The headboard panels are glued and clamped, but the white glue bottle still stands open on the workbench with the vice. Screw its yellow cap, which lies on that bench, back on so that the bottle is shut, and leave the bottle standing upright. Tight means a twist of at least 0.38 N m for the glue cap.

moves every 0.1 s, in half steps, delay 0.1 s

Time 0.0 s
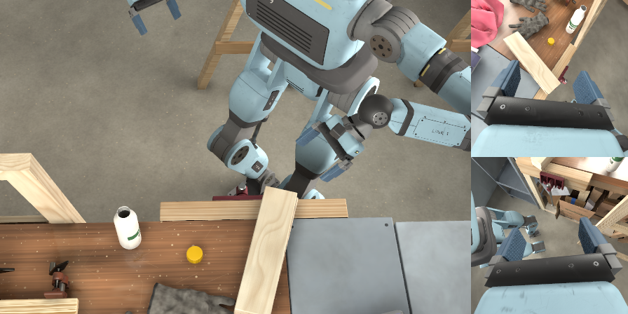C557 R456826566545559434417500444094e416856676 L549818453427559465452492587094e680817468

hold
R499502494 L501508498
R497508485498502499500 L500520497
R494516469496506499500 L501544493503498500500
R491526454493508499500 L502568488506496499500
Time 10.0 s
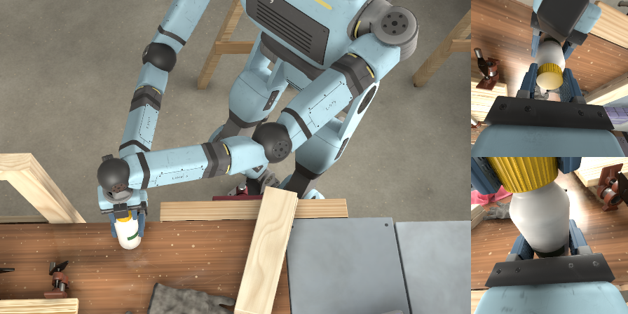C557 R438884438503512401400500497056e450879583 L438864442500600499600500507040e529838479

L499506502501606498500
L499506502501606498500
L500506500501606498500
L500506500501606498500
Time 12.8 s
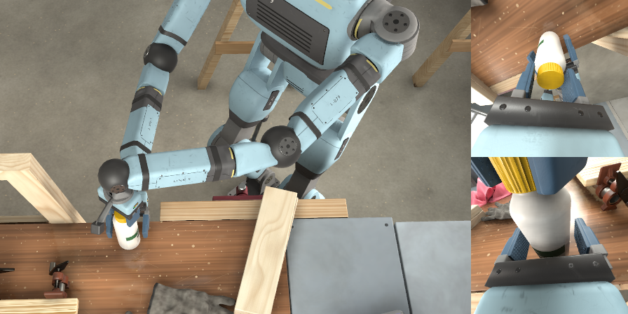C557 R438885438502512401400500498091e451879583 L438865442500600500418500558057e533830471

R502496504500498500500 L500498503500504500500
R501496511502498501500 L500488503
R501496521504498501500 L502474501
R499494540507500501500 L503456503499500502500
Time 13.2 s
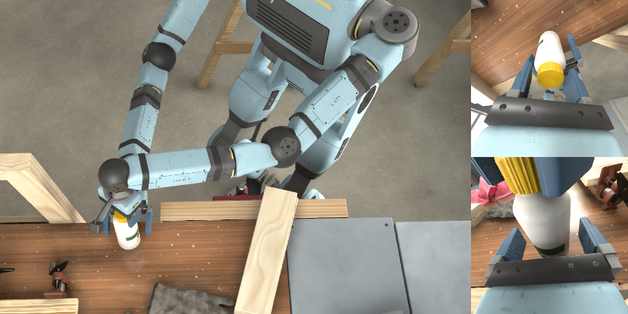C557 R438884440504513401400500496094e450879584 L439863442500600500420500559057e534830471

R499490556510500500500 L508442506495500506537e520484475
R498484566516500500500 L523440513490500515500
R498478566523500500500 L539448521485500524500
R498476563532500502500 L553466530482500532500
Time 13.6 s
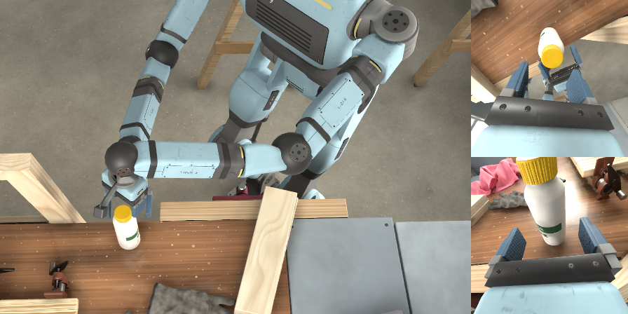C557 R438881453504523403400500496094e452886594 L442851445491599494420496560078e539829465

R498474560537500502500 L559478535478500536500
R496474559537500502500 L562486538476500540500
R498474553534500502500 L564492539477500541500
R499480540527500501500 L564494539479500539500
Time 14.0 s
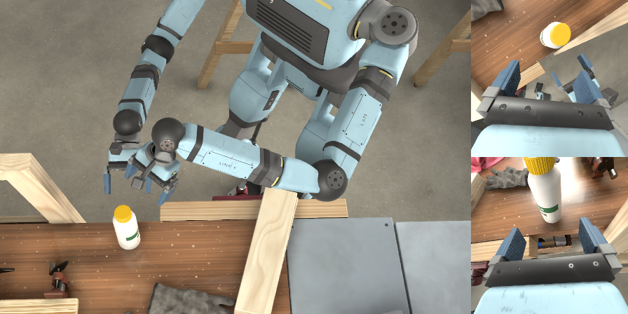C557 R437876466503548412400500497094e448887600 L455846452464590477423484561094e561841455

R500488523518500499500 L558494537480500535500
R500496510 L543496527484500526500
L527498517490502515500
L511500509497502507500
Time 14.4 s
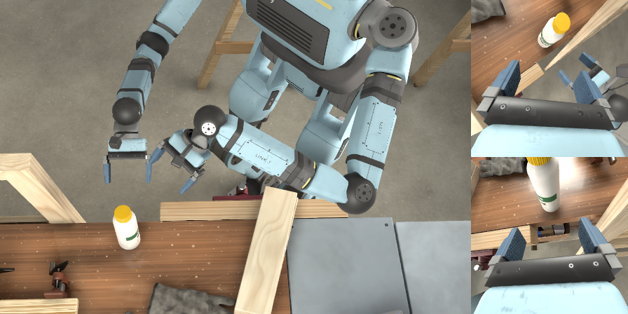C557 R437873471502557418400500497094e444885601 L466845459444576466427475564094e579849451

hold
hold
hold
L501500498
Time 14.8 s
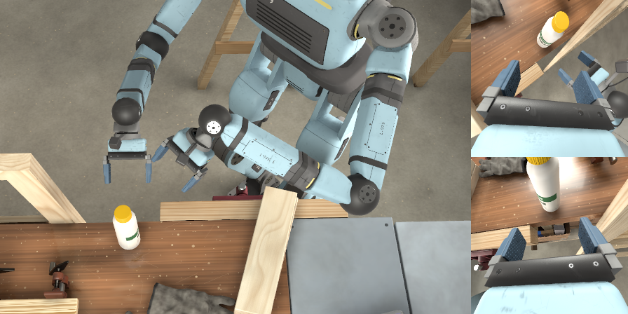C557 R437873471503557418400500497094e444885601 L467845460442574466428474565094e582851451

hold
L500500500
hold
hold
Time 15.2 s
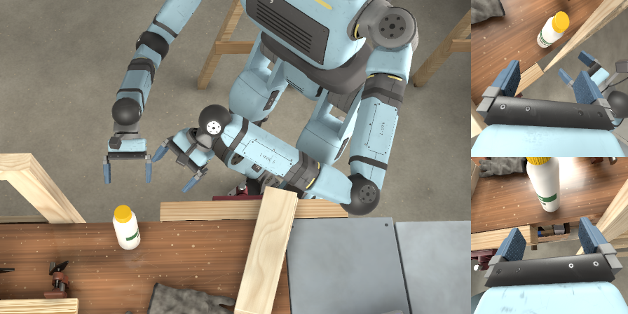C557 R437873471503557418400500497094e444885601 L467845460442574466428474565094e582851451

hold
hold
hold
hold
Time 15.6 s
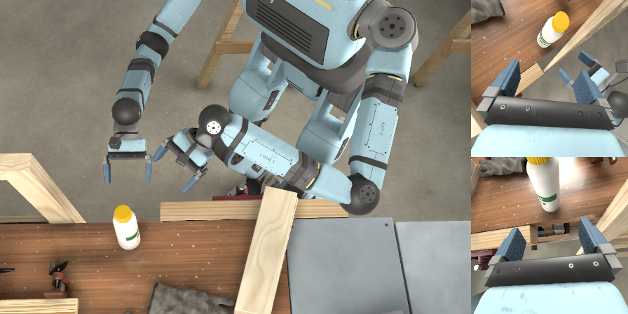C557 R437873471503557418400500497094e444885601 L467845460442574466428474565094e582851451

done
